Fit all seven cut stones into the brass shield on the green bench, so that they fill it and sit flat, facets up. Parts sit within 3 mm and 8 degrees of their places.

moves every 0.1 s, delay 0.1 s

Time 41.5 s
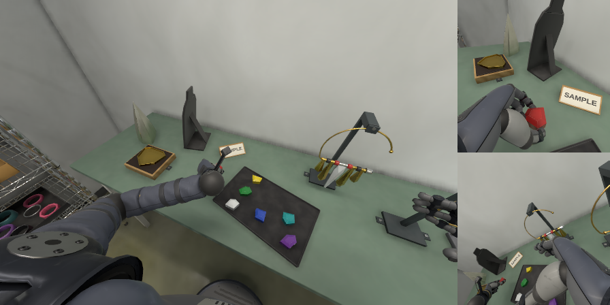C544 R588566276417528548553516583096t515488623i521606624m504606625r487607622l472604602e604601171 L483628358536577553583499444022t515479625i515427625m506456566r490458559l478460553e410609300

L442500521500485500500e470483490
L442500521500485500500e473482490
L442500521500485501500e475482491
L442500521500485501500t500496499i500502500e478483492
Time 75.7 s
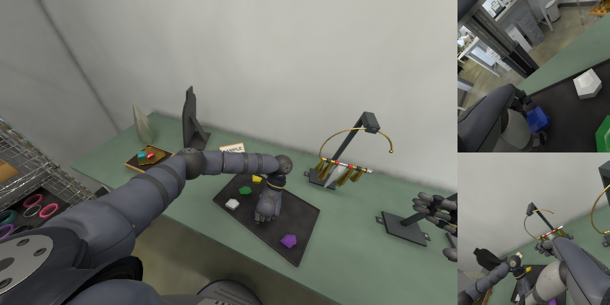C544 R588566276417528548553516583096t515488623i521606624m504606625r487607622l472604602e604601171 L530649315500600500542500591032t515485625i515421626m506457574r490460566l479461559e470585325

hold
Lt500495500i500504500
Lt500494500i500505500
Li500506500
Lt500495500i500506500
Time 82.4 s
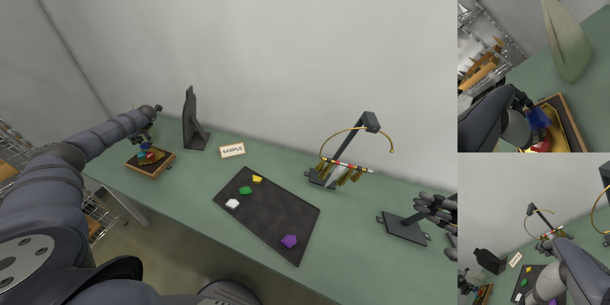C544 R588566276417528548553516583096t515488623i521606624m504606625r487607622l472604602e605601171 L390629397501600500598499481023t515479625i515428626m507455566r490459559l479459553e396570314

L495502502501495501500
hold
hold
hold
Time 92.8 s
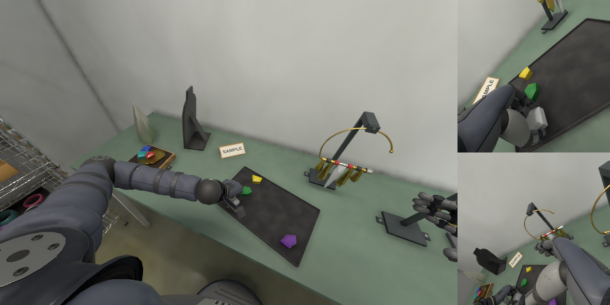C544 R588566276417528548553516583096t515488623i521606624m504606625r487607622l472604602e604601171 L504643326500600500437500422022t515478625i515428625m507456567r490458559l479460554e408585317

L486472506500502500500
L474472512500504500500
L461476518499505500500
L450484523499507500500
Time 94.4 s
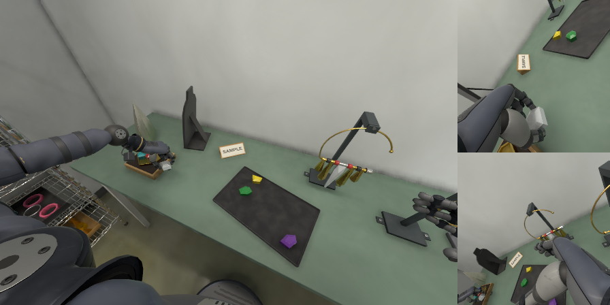C544 R588566276417528548553516583096t515488623i521606624m504606625r487607622l472604602e604601172 L426628363500600500414500450022t515478625i515428625m507456567r490458559l479460554e372557284

L444502527500508500500
L448505525500508501500e513508523
L455507521501506501500e514508524
L468506516501504501500e513507519
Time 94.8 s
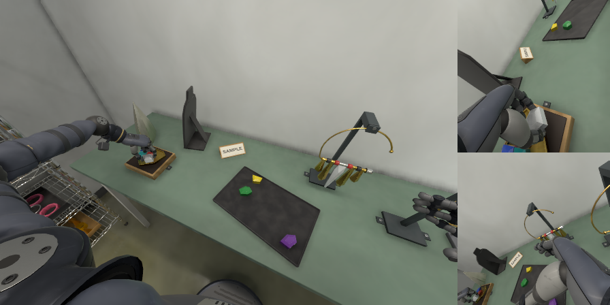C544 R588566276417528548553516583096t515488623i521606624m504606625r487607622l472604602e605601172 L402629373500600499408500460022t515478625i515428625m507456567r490458559l479460554e376560292

L480506509500503501500
L491503504
hold
hold
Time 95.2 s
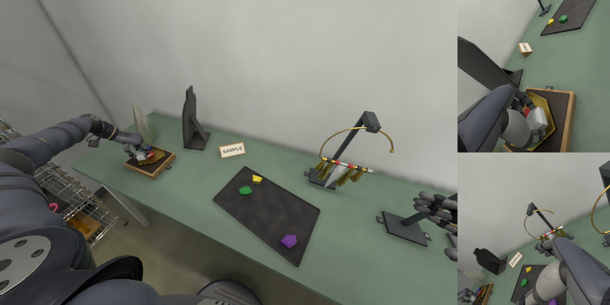C544 R588565276417528548553516583096t515488623i521606624m504606625r487607622l472604602e605601171 L392631378500600500406500465022t515478625i515428625m507456567r490458559l479460554e380562298

L499504498501500500500
L499508497502501500500
L499511498
L500511500
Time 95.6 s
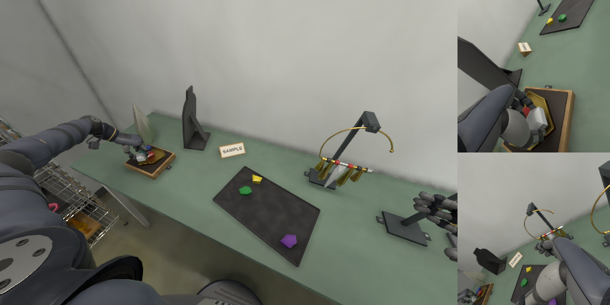C544 R588565276417528548553516583096t515488623i521606624m504606625r487607622l472604602e605601172 L392632377500600501406500465022t515478625i515428625m507456567r490458559l479460554e380563298

L501508501
L501504503
L500504502
L500505500
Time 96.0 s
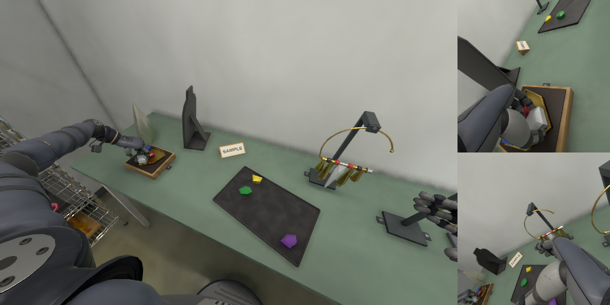C544 R588565276417528548553516583096t515488623i521606624m504606625r487607622l472604602e605601172 L392636378500600502406500466022t515478625i515428625m507456567r490458559l479460554e381564299

L500505499
L500504500
L500502500
hold
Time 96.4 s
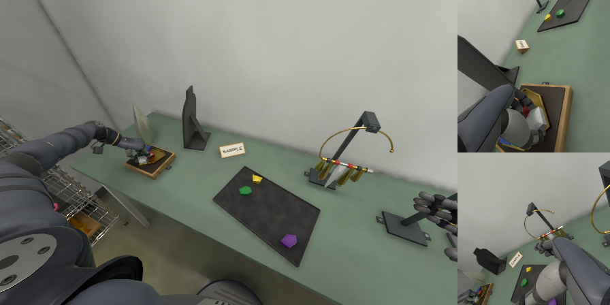C544 R588565276417528548553516583096t515488623i521606624m504606625r487607622l472604602e605601172 L392638378500600502406500466022t515478625i515428625m507456567r490458559l479460554e382565299

hold
Lt500495499i500505499
Lt500498500i500502500
Lt500501500i500499500
Lt500502500i500498500
Lt500503500i500497500
Lt500503500i500497500
Li500499500
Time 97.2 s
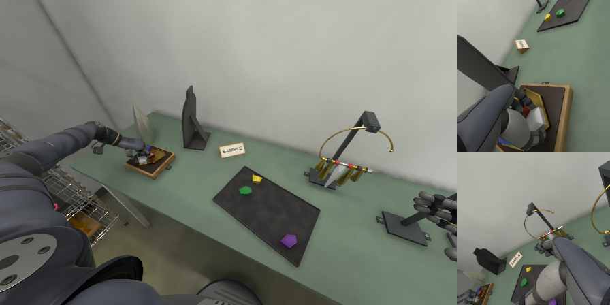C544 R588565276417528548553516583096t515488623i521606624m504606625r487607622l472604602e605601172 L392638378499600502406500466026t515482625i515425625m507456567r490458559l479460554e382565299

Lm500500503r500500502l500500502
Lm500500505r500500503l500502503
L500500499m500500506r500500503
L499500499r500500502l501501503
L497500499m500500502r500500502
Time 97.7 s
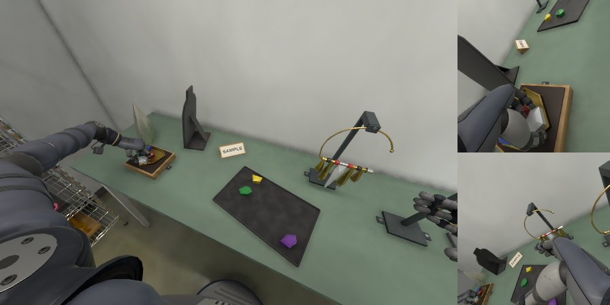C544 R588565276417528548553516583096t515488623i521606624m504606625r487607622l472604602e605601172 L392638378499600502406500466027t515483625i515424625m507457571r490459562l478461557e381565299

Lm500500501r500500502
Ll500500501
Lr500501501
Lr500501501
hold
Lr500500501
L501499500
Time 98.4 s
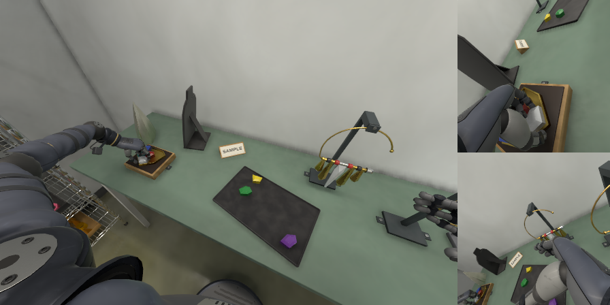C544 R588565276417528548553516583096t515488623i521606624m504606625r487607622l472604602e605601172 L391638377500600502406500466028t515483625i515424625m507457574r490460565l478461559e381565299

L502497501
L501494501
L501490500
L500483499
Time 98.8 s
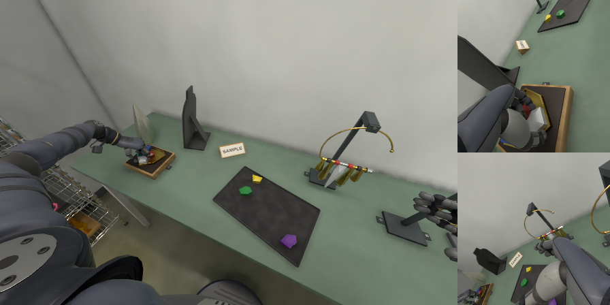C544 R588565276417528548553516583096t515488623i521606624m504606625r487607622l472604602e605601172 L392636378499600502406500466028t515483625i515424625m507457574r490459566l478461559e381565299

L501478499
L505481497500502500500
L513488493500505500500
L524493487500510500500
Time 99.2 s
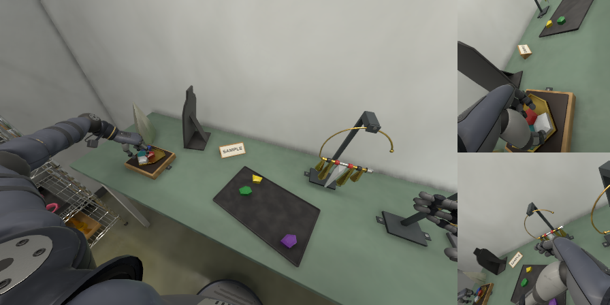C544 R588565276417528548553516583096t515488623i521606624m504606625r487607622l472604602e605601172 L394629377499600502405500468028t515483625i515424625m507457574r490459566l478461559e379562297

L535496481500515500500
L545498475500519500500
L550499472500521500500
L553500471499522500500e501497503
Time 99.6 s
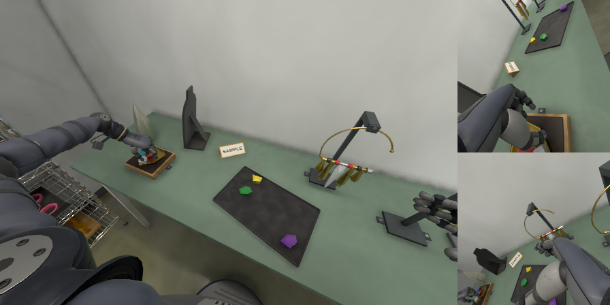C544 R588565276417528548553516583096t515488623i521606624m504606625r487607622l472604602e605601172 L410627368499600502400500490028t515483625i515424625m507457574r490459566l478461559e377560293

L553500471499522499500
L553500472499522499500
L553501471499522500500
L553500471500522500500
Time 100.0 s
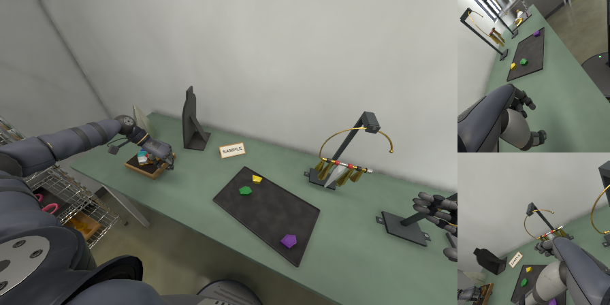C544 R588566276417528548553516583096t515488623i521606624m504606625r487607622l472604602e605601172 L432628356500600501403500523028t515483625i515424625m507457574r490459566l478461559e378560295

L553499471500523499500
L553499471499523499500e517504522
L554500471499522500500
L553500472499522500500
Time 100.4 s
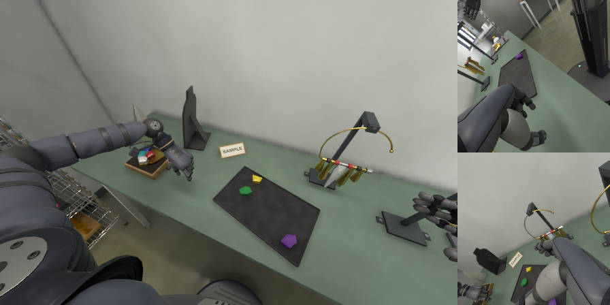C544 R588566276417528548553516583096t515488623i521606624m504606625r487607622l472604602e605601172 L455627344501600501416500554028t515483625i515424625m507457574r490459566l478461559e383562302

L553500471499522500500
L553500471500522500500
L553500471500522500500e539509529
L553499471500522499500e545507529
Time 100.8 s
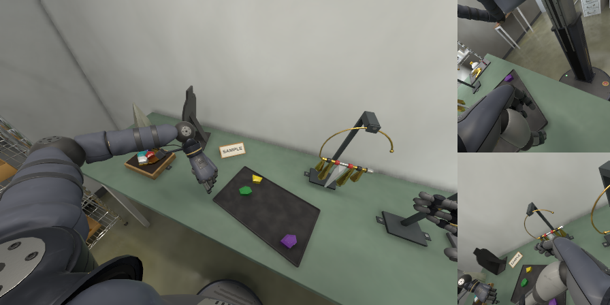C544 R588565276417528548553516583096t515488623i521606624m504606625r487607622l472604602e605601172 L478627332500600501438500578028t515483625i515424625m507457574r490459566l478461559e396567314

L553499471500522500500e550505528
L553500471500522500500e555507525
L553500471500521500500e560508521
L553500471499522500500e564506517
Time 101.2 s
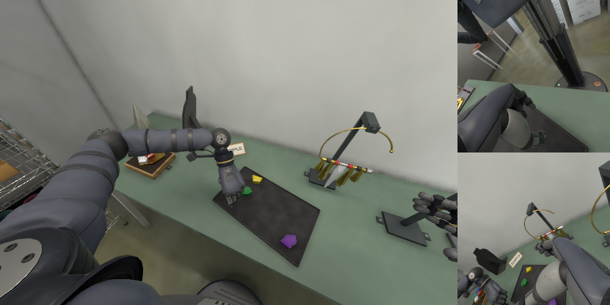C544 R588566276417528548553516583096t515488623i521606624m504606625r487607622l472604602e605601171 L501628319500600501467500594028t515483625i515424625m507457574r490459566l478461559e417570327

L553500471499522500500
L553499471500522500500
L553500471500522499500
L553504471500522499500e572503492
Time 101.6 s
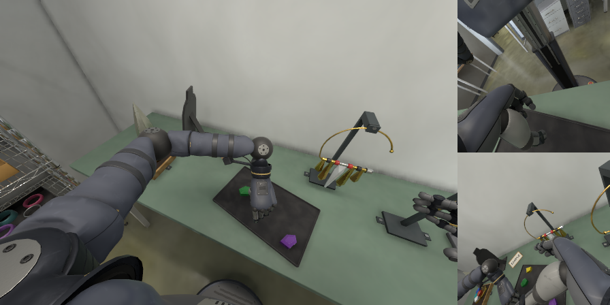C544 R588566276417528548553516583096t515488623i521606624m504606625r487607622l472604602e605601171 L524627307500600500499500600028t515483625i515424625m507457574r490459566l478461559e446572332

L552510471500522500500e572502485
L547516473501520500500e566505479
L540520476500517500500e556509475
L529519483500512499500
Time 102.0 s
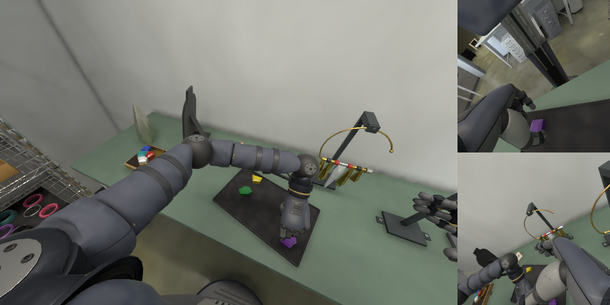C544 R588566276417528548553516583096t515488623i521606624m504606625r487607622l472604602e604601172 L545633296499600500529500596028t515483625i515424625m507457574r490459566l478461559e476574326

L517515491501507499500
L507508496
L501502499500501499500
hold
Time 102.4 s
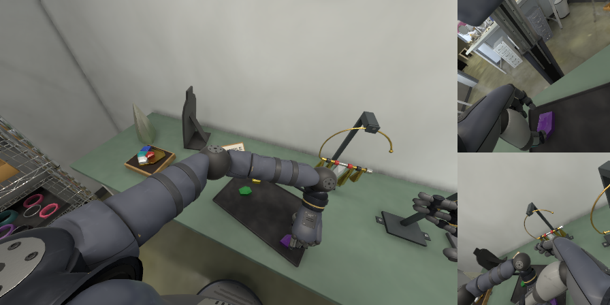C544 R588566276417528548553516583096t515488623i521606624m504606625r487607622l472604602e604601172 L552638292500600500538500592028t515483625i515424625m507457574r490459566l478461559e489577320

L499499501500500500500
hold
L500501500t500503500i500496500
L500506500t500504500e500506498
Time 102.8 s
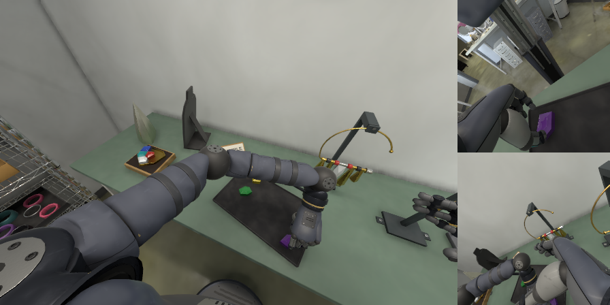C544 R588566276417528548553516583096t515488623i521606624m504606625r487607622l472604602e604601172 L552638292500600500538500592028t515483625i515424625m507457574r490459566l478461559e488577320

L500512500e500515495
L500514500
L500514500
L500514500
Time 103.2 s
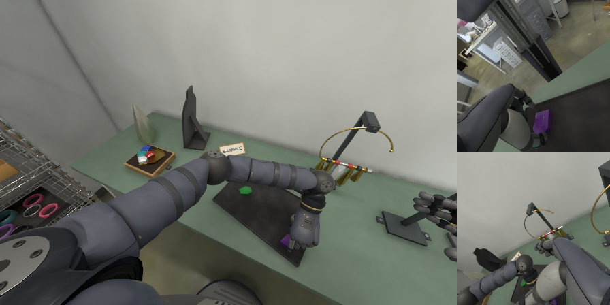C544 R588565276417528548553516583096t515488623i521606624m504606625r487607622l472604602e605601172 L552642292500600500538500592033t515486625i515421625m507457574r490459566l478461559e488581318

L500514499
L500511499
L500507500
hold
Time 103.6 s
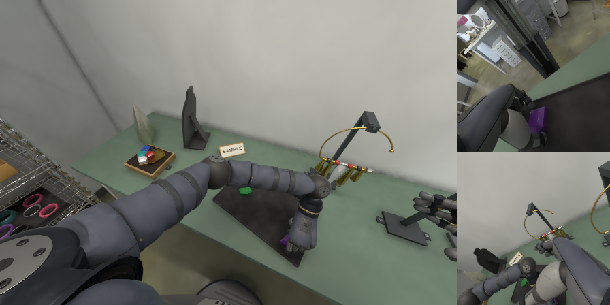C544 R588565276417528548553516583096t515488623i521606624m504606625r487607622l472604602e605601172 L552648292500600500538500592033t515486625i515421625m507457574r490459566l478461559e489584316

hold
hold
Lt500494500i500505500
hold
Lt500494500i500505500
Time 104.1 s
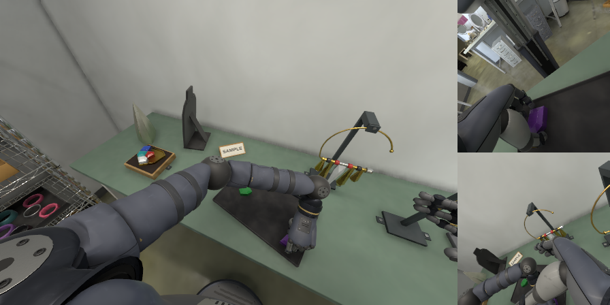C544 R588565276417528548553516583096t515488623i521606624m504606625r487607622l472604602e605601172 L552648292500600500538500592029t515483625i515423625m507457574r490459566l478461559e489584316

Lt500495500i500505500
Lt500499500i500502500
Lt501495499i501506499m500500499r500500499l500499499
Lt500494499m500500497r500500497l501499498
Lt500492499i500507499l501499497
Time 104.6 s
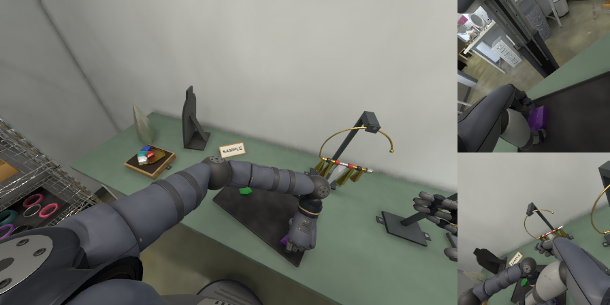C544 R588565276417528548553516583096t515488623i521606624m504606625r487607622l472604602e605601172 L552648292500600500538500592024t515481625i515426625m507456573r490459565l478461559e489584316

Li500507499m500500497r500500497
Lm500500497r500500497l500500498
Lm500500497r500500497l500500498
L499499500i501507499m500500497l500499498
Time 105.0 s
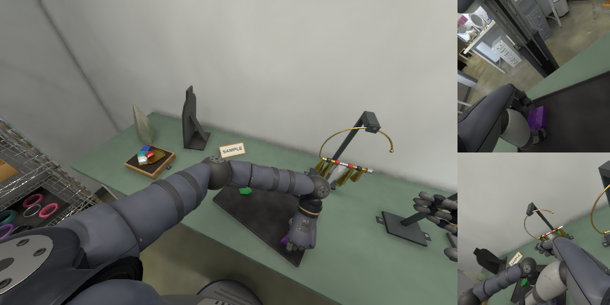C544 R588565276417528548553516583096t515488623i521606624m504606625r487607622l472604602e605601172 L552648292500600500538500592024t515480625i515426625m507456569r490459561l479460555e489584316

L499496500
L500492500r500499499
L500489500
L500486500
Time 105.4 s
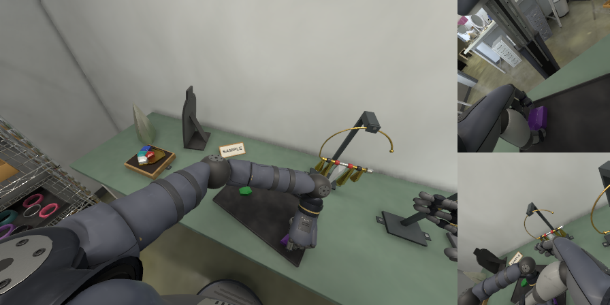C544 R588565276417528548553516583096t515488623i521606624m504606625r487607622l472604602e605601172 L552646292500600500538500592024t515480625i515426625m507456567r490459560l478459554e489584317

L500484500
L497480502500498500500
L492474504500495500500
L484472510500490500500e475487518
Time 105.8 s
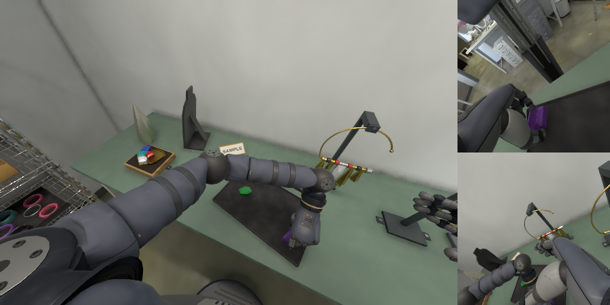C544 R588566276417528548553516583096t515488623i521606624m504606625r487607622l472604602e604601172 L551638293500600500536500593024t515480625i515426625m507456566r490459559l478459554e487581319

L474474516500483500500e459488523
L464480522499477500500e443493524
L457488526499472500500
L454494528500470500500
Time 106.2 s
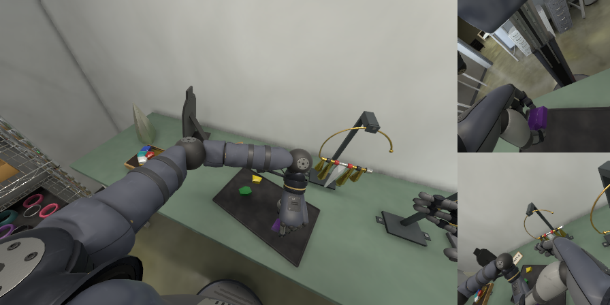C544 R588566276417528548553516583096t515488623i521606624m504606625r487607622l472604602e604601172 L539628300500600500510500600024t515480625i515426625m507456566r490459559l478459554e471577327

L454497528500469500500
L454499528499470501500
L454500528499470501500e430495494
L454501528500469500500e432493488
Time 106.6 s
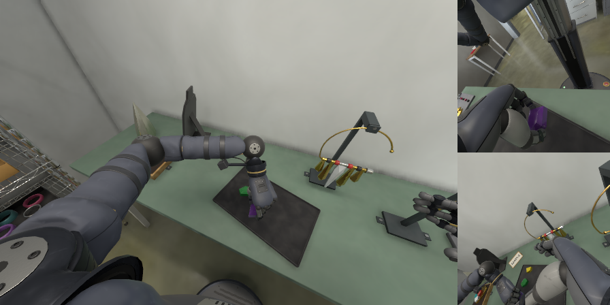C544 R588566276417528548553516583096t515488623i521606624m504606625r487607622l472604602e605601172 L519627312500600500465500594024t515480625i515426625m507456566r490459559l478459554e440577330

L454500529500469500500e435491483
L454500529500470500500
L454500528500470500500
L454500528500470501500
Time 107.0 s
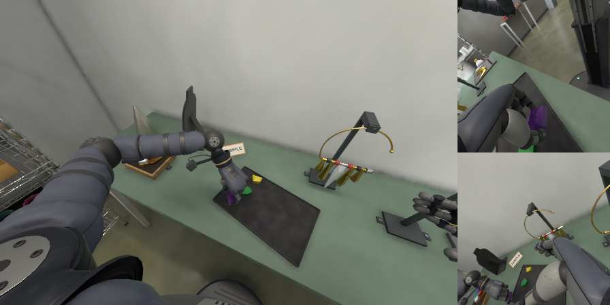C544 R588566276417528548553516583096t515488623i521606624m504606625r487607622l472604602e605601171 L500627324500600500427500569024t515480625i515426625m507456566r490459559l478459554e412574323

L454500528500470501500
L455500528500470500500
L455500528500469500500
L454500528500469500500
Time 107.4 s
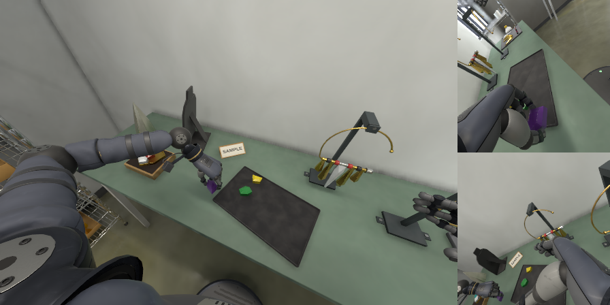C544 R588566276417528548553516583096t515488623i521606624m504606625r487607622l472604602e605601172 L480627336500600500405500530024t515480625i515426625m507456566r490459559l478459554e392570310

L454500528501470501500
L454500528501470501500
L455500528500470500500
L455500529500469500500
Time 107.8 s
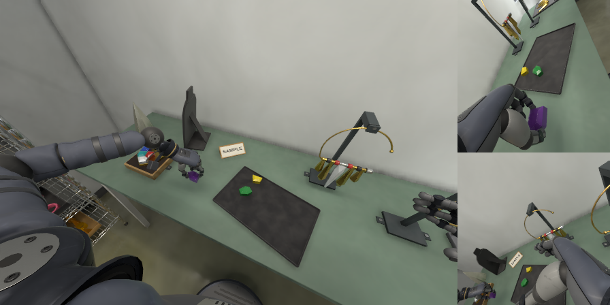C544 R588566276417528548553516583096t515488623i521606624m504606625r487607622l472604602e605601172 L460627348500600500401500485024t515480625i515426625m507456566r490459559l478459554e379564297

L454500529500469501500
L454500528500470501500
L454500528501470500500
L455500528501469500500
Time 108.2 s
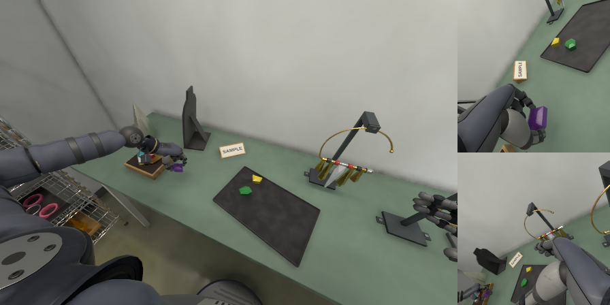C544 R588566276417528548553516583096t515488623i521606624m504606625r487607622l472604602e605601172 L440627360500600499418499443024t515480625i515426625m507456566r490459559l478459554e374559288

L455500528500469500500
L455500528500470501500
L454501529500470501500
L457503527500471500500
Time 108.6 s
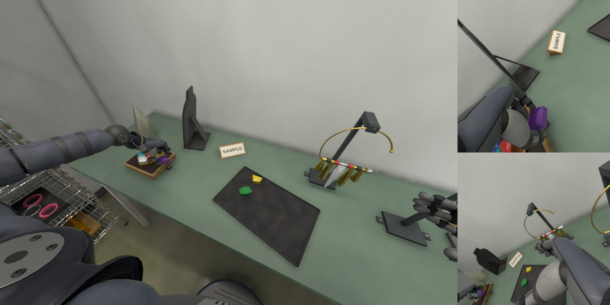C544 R588566276417528548553516583096t515488623i521606624m504606625r487607622l472604602e605601172 L420628372500600499451499413024t515480625i515426625m507456566r490459559l478459554e372557284

L462506524500474500500
L470507518501479501500
L480506512501486501500
L490504507500493501500
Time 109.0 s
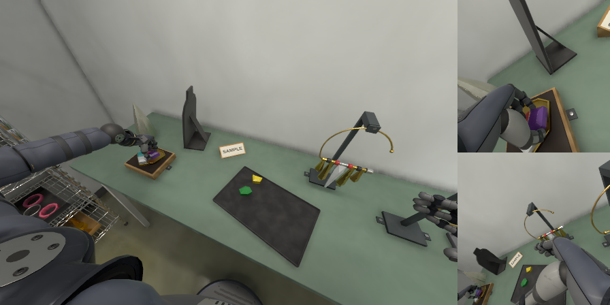C544 R588566276417528548553516583096t515488623i521606624m504606625r487607622l472604602e605601171 L405630381500600500484500401024t515480625i515426625m507456566r490459559l478459554e373558285

hold
L500499500500499500500
hold
hold
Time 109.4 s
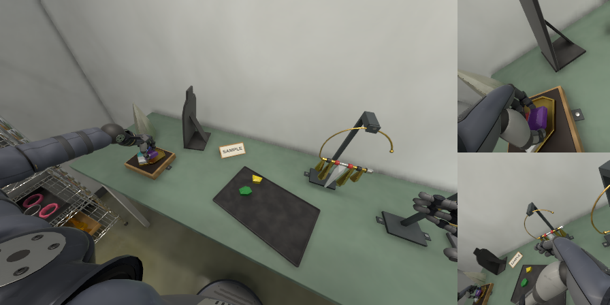C544 R588566276417528548553516583096t515488623i521606624m504606625r487607622l472604602e605601171 L403631382500600499489499401024t515480625i515426625m507456566r490459559l478459554e373559286

L501504498
L502509497
L502511498
L501511500
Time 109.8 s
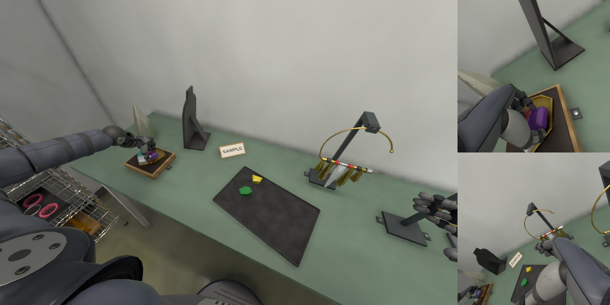C544 R588566276417528548553516583096t515488623i521606624m504606625r487607622l472604602e605601172 L404633381500600500489500401024t515480625i515426625m507456566r490459559l478459554e373559286

L499508501
L499505503501499500500
L499504502
L499505500
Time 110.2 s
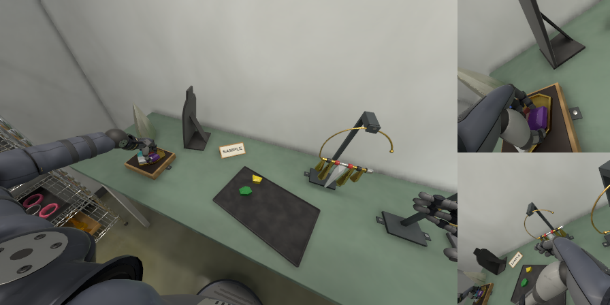C544 R588566276417528548553516583096t515488623i521606624m504606625r487607622l472604602e605601171 L404636382500600500490500401024t515480625i515426625m507456566r490459559l478459554e374560287

L500505499
L500504500
L500502500
hold
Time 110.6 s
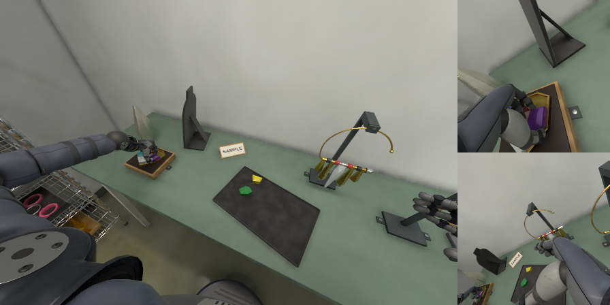C544 R588566276417528548553516583096t515488623i521606624m504606625r487607622l472604602e605601172 L404638382500600500490500401024t515480625i515426625m507456566r490459559l478459554e374561288

hold
Lt500497500i500503500
Lt501500500i500501500
Lt500502500i500499500
Lt500503500i500497500
Lt500504500i500496500
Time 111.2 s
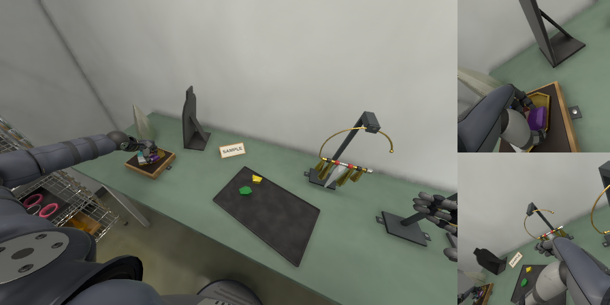C544 R588566276417528548553516583096t515488623i521606624m504606625r487607622l472604602e605601172 L404638382500600500490500401026t515481625i515425626m507456566r490459559l478459554e374561288

hold
Li500499500m500500504r500500502l500500502
Lm500500506l500500503
Lt500500499m500500506
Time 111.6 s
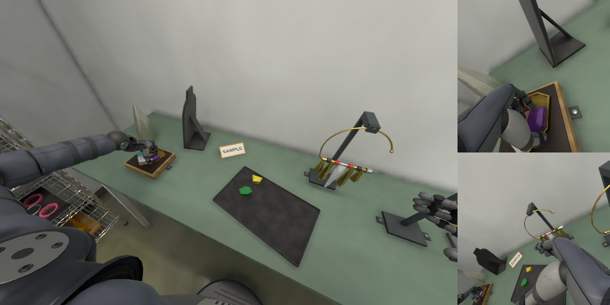C544 R588566276417528548553516583096t515488623i521606624m504606625r487607622l472604602e605601172 L404638382500600500490500401031t515485625i515422626m507457567r490459560l478459554e374561288

L500500498r500500502
Lt500499500l500500502
L500500497m500500501r500500502
Lr500500502
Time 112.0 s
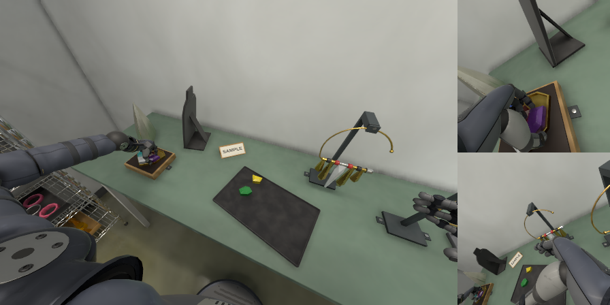C544 R588566276417528548553516583096t515488623i521606624m504606625r487607622l472604602e605601172 L404638381500600500490500401031t515485624i515422626m507457573r490459563l478459557e374561288

Lr500500502l500501501
hold
Lr500501501
Lr500501501l501501500
L500499501
L500498502l501500501
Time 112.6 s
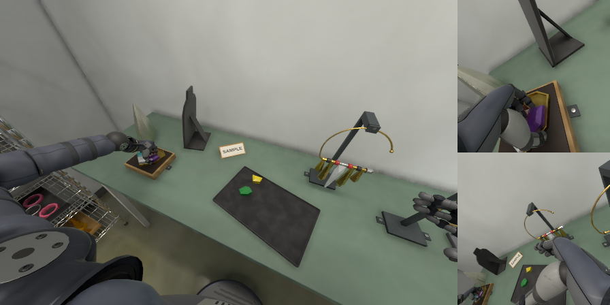C544 R588566276417528548553516583096t515488623i521606624m504606625r487607622l472604602e605601172 L404638381500600500490500401030t515484625i515422626m507457574r490460566l478461559e374560287

L500496502
L500493501
L500487500
L500479500
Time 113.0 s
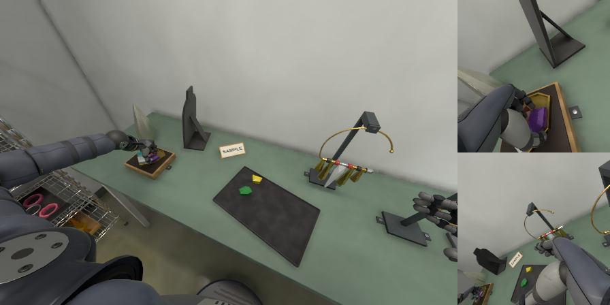C544 R588566276417528548553516583096t515488623i521606624m504606625r487607622l472604602e605601171 L404636382500600500490500401030t515484625i515422626m507457574r490460566l479461560e374560287

L504478499500501500500
L510485497500503500500
L520493493499506499500
L532496489499510497500
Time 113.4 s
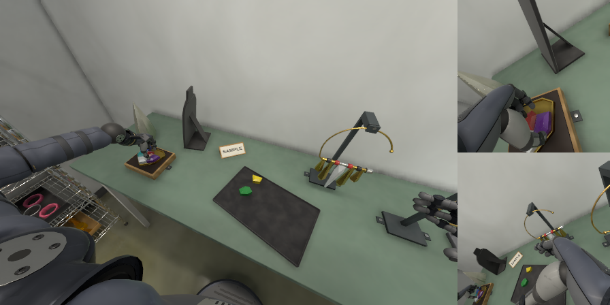C544 R588566276417528548553516583096t515488623i521606624m504606625r487607622l472604602e605601172 L405629381500600500488500401030t515484625i515422626m507457574r490460566l479461560e373558286

L544497486499513496500
L552499483499516496500
L557500481498517496500
L558500481498517496500
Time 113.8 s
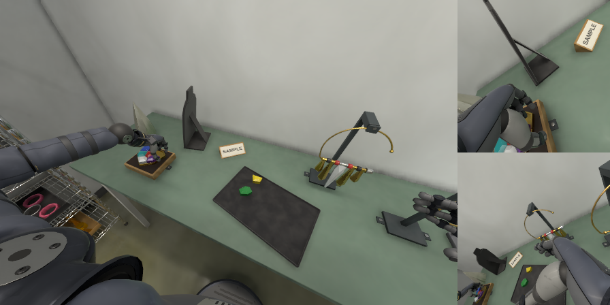C544 R588566276417528548553516583096t515488623i521606624m504606625r487607622l472604602e605601172 L423627376504600499470500405030t515484625i515422626m507457574r490460566l479461560e373559287

L558500481498517495500
L558500481498518495500
L558500482497518496500e514510521
L558500482497517496500
